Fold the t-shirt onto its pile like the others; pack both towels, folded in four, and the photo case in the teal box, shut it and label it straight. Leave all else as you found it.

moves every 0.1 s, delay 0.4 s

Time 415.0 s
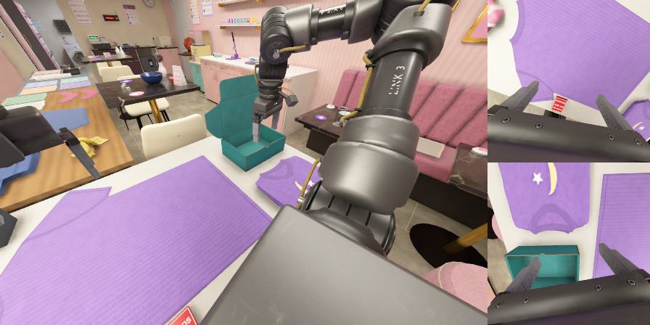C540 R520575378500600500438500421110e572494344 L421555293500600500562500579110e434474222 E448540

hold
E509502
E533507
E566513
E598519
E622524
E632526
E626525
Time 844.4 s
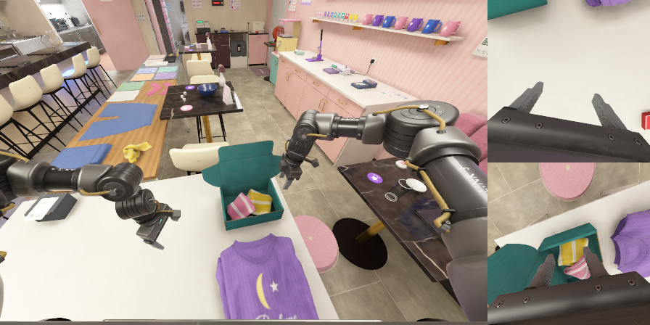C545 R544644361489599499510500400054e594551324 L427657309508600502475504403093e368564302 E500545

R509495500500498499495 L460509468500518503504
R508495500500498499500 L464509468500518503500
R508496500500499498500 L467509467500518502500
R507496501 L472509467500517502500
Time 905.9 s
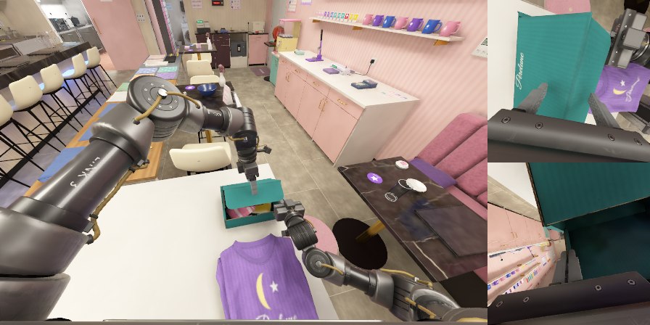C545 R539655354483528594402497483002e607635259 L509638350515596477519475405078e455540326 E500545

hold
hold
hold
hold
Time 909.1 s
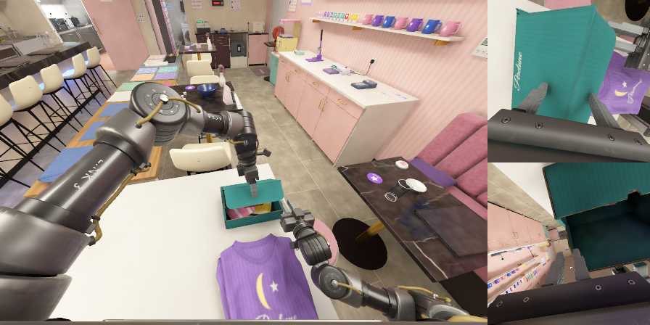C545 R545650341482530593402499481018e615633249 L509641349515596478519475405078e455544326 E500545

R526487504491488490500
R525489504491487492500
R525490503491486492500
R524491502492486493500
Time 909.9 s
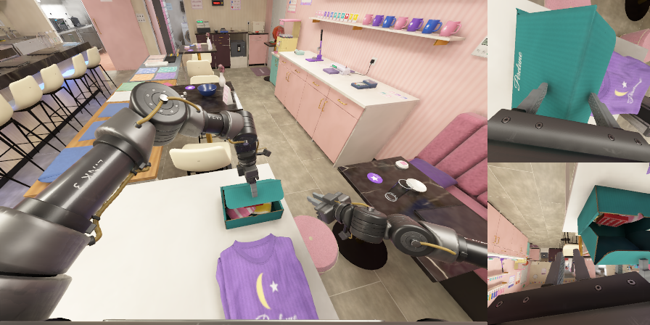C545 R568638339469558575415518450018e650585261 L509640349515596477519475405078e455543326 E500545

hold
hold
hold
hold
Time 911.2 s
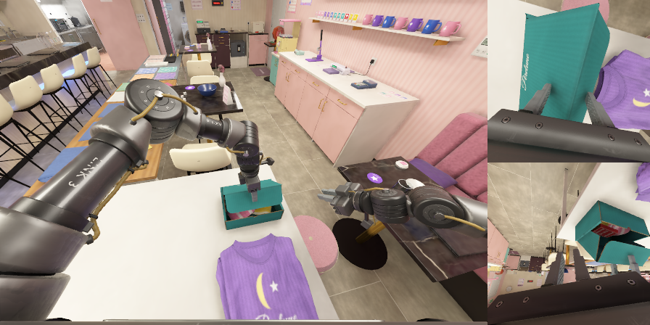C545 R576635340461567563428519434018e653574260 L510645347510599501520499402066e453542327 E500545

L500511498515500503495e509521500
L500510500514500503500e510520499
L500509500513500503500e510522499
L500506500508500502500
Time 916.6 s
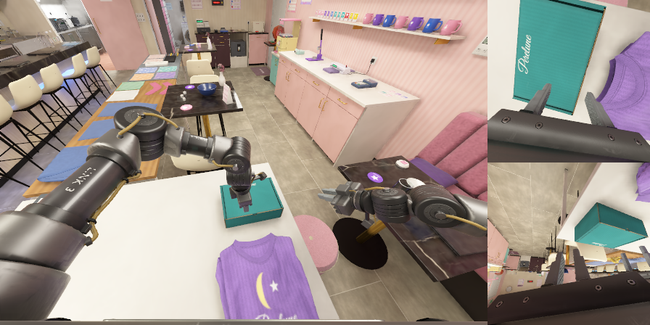C545 R575634340460567563428519434018e653574260 L498650340507599516522514403061e440557329 E500545

L452496498505498503500e463491492
L452496498505498503500
L453496497506498503500
L452497496506498503496
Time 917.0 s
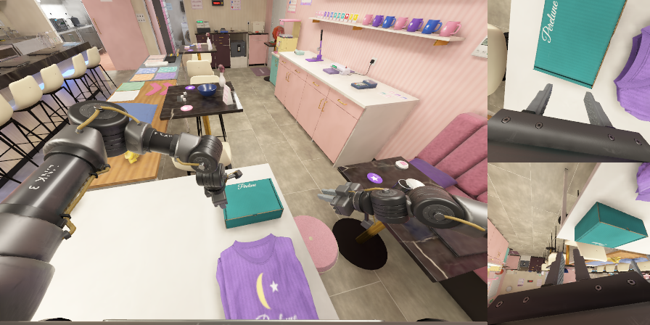C545 R576635340461567563428519434018e654574260 L476646341504597524525523406057e421553328 E500545

L452497496506498503500
L451497496505498503500
L452497495505498504500e464497482
L452497495506498504497e466495481
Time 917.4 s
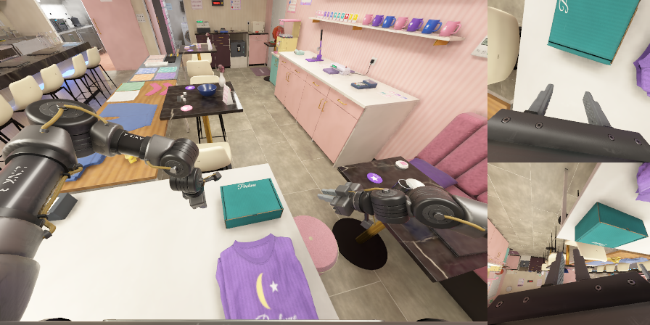C545 R576635340461567563428519434018e653574260 L456645341499595532526531409053e405550324 E500545

L452497495506498504500e465498479
L452498494505498504500
L451497494505497504500
L454498495505498503500
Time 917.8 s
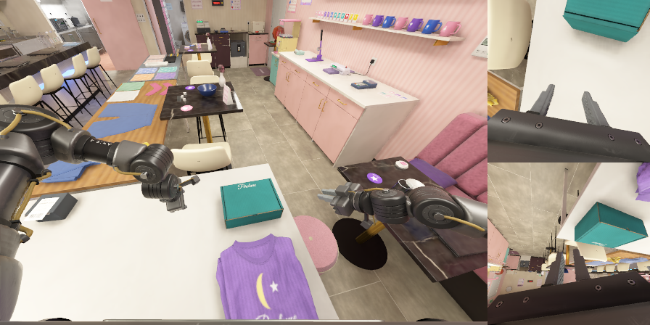C545 R576636340461567563428519434018e654574260 L437644339494592539527539412050e390550318 E500545

L470498497504499502500
L487499498
hold
hold
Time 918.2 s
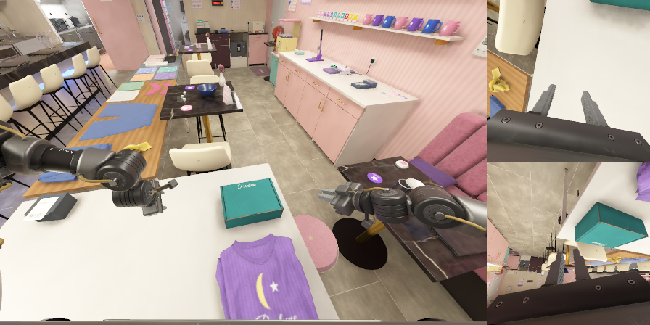C545 R576635340461567563428519434018e654573260 L417642337488588545528547416050e374549308 E500545

hold
hold
hold
L499500500
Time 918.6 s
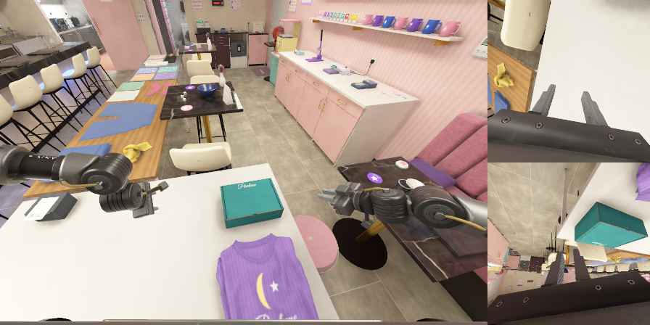C545 R576635340461567563428519434018e654573260 L412642336487587548528549418050e367550301 E500545

hold
hold
hold
hold
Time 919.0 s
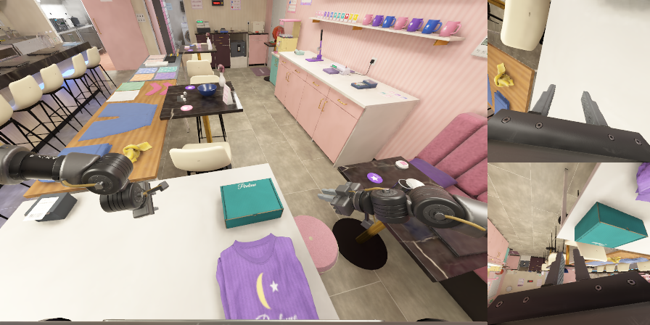C545 R576635340461567563428519434018e654573260 L412642336487587548528549418050e368550301 E500545

L481500497502499501497
L462499495504498502500
L451498493505498503500e460507449
L449498493505498503500e462506445
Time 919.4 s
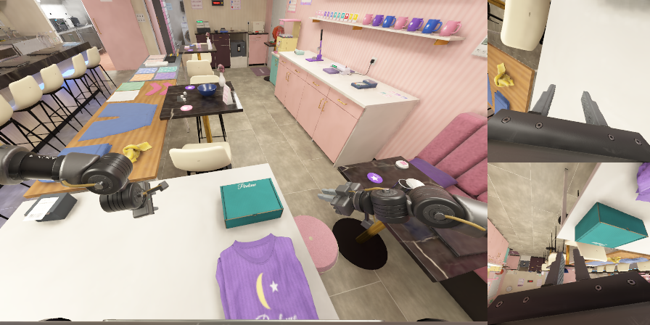C545 R576635340461567563428519434018e653573260 L412642336487587548528549418050e367551301 E500545

L451499494505498503500e466507442
L452499494504498502497e469508438
L453499494504498502500e475506440
L453500493504499502500
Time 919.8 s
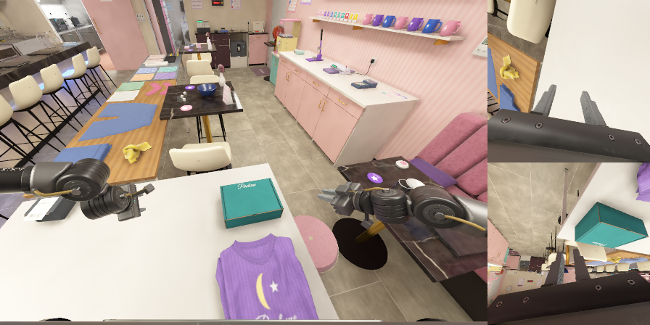C545 R576635340461567563428519434018e654573260 L398641335483584551528554421047e357552289 E500545

L452499494504499502500
L451501494504498502500
L452501495504498502500
L453501494503498502500
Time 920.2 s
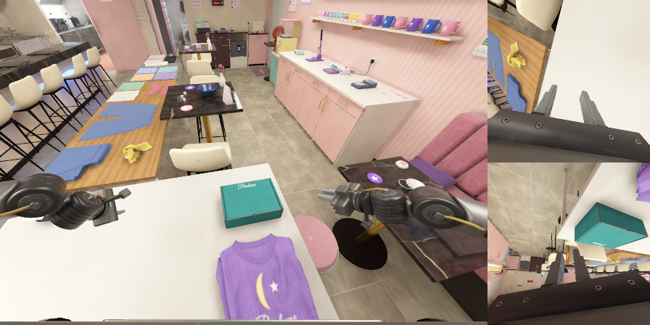C545 R576635340461567563428519434018e653574260 L378641332479581555529559425044e345555266 E500545

L454502494503499502500
L453503493504499502497
L453503493504498501500
L453504493503498501500
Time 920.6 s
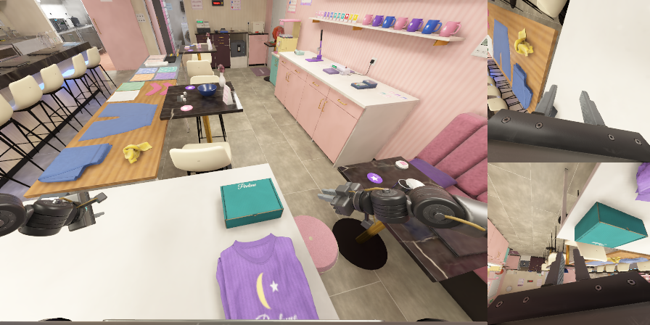C545 R576635340461567563428519434018e654573260 L359642330476577559529564428044e341558246 E500545

L453504494503498501500
L453505494503498502500e501502487
L453505493503498502500
L453505493503498501500
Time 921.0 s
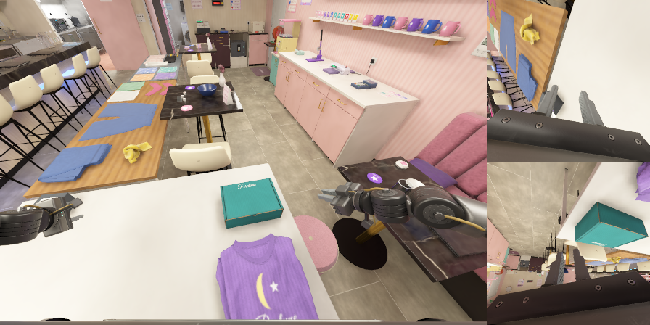C545 R576635340461567563428519434018e654573260 L340643328473574562529567432041e340558234 E500545

L453507493502498501500
L453507494502498501500
L453506494503498501500
L453507493
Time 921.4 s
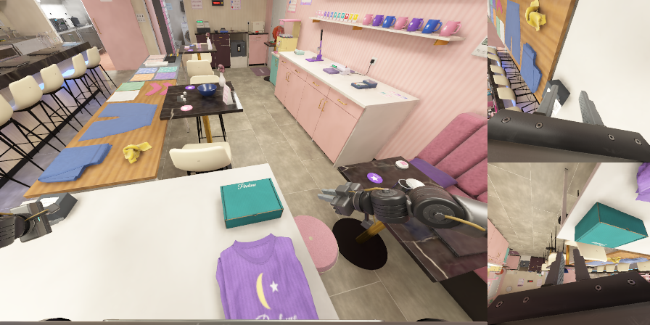C545 R576635340461567563428519434018e654573260 L321645325470571564529571436041e340559229 E500545

L453507493502498501500
L456507493
L472504495501499501500
L489501498
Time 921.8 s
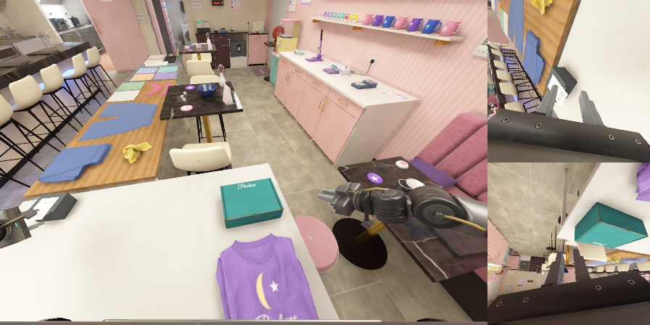C545 R576635340461567563428519434018e654573260 L302647323468568565530573439041e340559231 E500545

hold
hold
hold
hold
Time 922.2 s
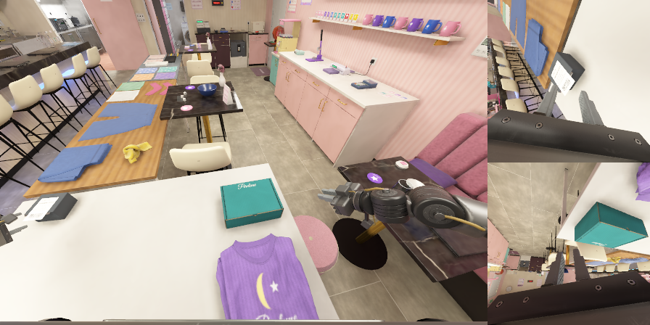C545 R576635340461567563428519434018e654573260 L288650321466567566530574440041e340560238 E500545

hold
L500501501
hold
hold
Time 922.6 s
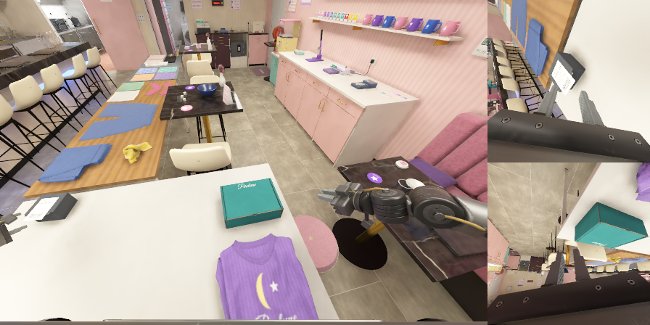C545 R576635340461567563428519434018e653573260 L287650321466567566530574440041e340560238 E500545

hold
hold
hold
R500499500e501502499 Le500503495
Re501504499 Le500505492
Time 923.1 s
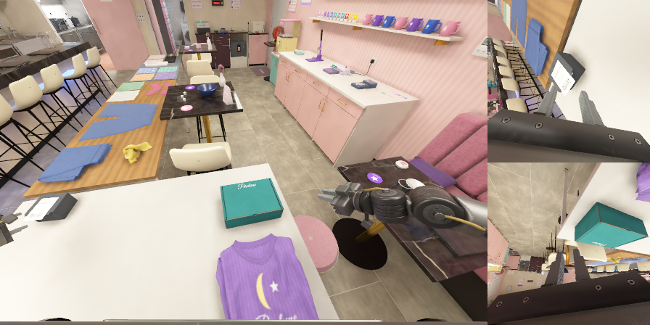C545 R576635340461567563428519434018e654573260 L287650321466567566530574440041e340560239 E500545

Re501505499 Le500507490
Re501505500 Le500508490
Re502506500 L500499500e500510489
Re502508500 Le500512487
Re502509500 Le500514487
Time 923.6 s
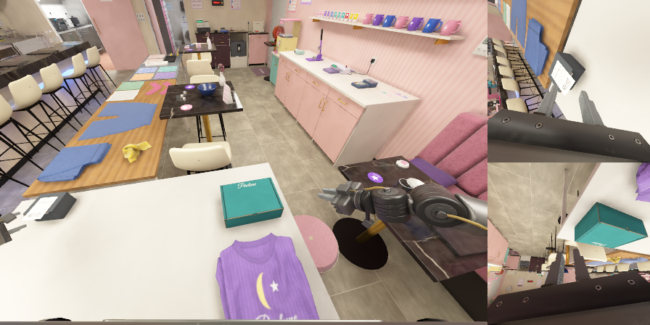C545 R576633340461567563428519434018e654573260 L288648321466567566530574440041e340559237 E500545

Re502509501 Le500514488
Re502511501 Le500516487
R500499500e501512501 Le500518486
Re501511501 Le500518488
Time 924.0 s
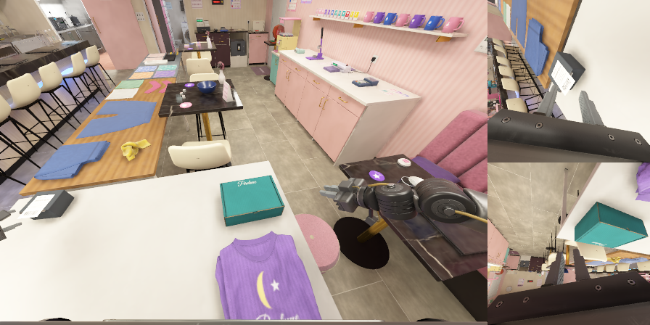C545 R576628340461567563428519434018e654570260 L288643321466567566530574440041e340558233 E500545

Re501510501 Le500515490
Re501510502 Le501515492
Re501512502 Le500516492
Re500513503 Le500518492
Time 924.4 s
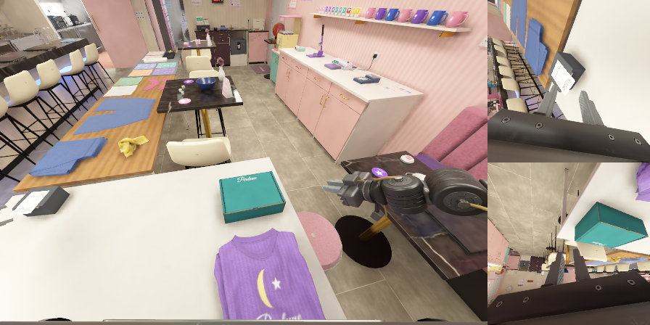C545 R576620340461567563427519434018e655567260 L288635321466567566530574440041e340557228 E500545

Re500513503 Le501520492
Re500512503 Le501518494
Re500511503 Le500516495
Re500511503 Le500517495
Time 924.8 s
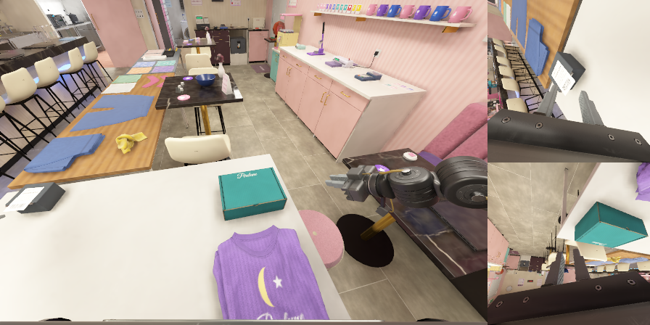C545 R576613340461567563428519434018e655564261 L288628321466567566530574440041e340556225 E500545

Re500512503 Le500518495
Re500511503 Le500517496
Re499510504 Le500516497
Re500511504 Le500517497
